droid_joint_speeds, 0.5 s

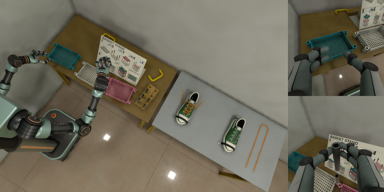R joints 23 31 102 60 -57 67, 676 -277 382, 82 47 -34, 50 -87 0, 12, tips 0 -15 145, 12 14 146, -12 15 146. L joints -9 1 125 17 -68 72, 518 181 192, 72 -26 -64, -34 -94 0, 34, tips 0 26 145, 12 -25 146, -12 -25 147. Torso joints 722. Base. Camera 223 -735 1607, 29 6 -96, 50 -86 9

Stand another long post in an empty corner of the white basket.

[-0.03, -0.16, -0.04, 0.01, -0.04, -0.19, 1.00, 0.000, 0.000, 0.000, 0.000, 0.000, 0.000, 0.000, 0.000, 0.000, 0.00, 0.00, 0.00, 0.00, 0.00, 0.00, 0.74, 0.000, 0.000, 0.000, 0.000, 0.000, 0.000, 0.000, 0.000, 0.000, 0.000, 0.000, 0.000, 0.000]
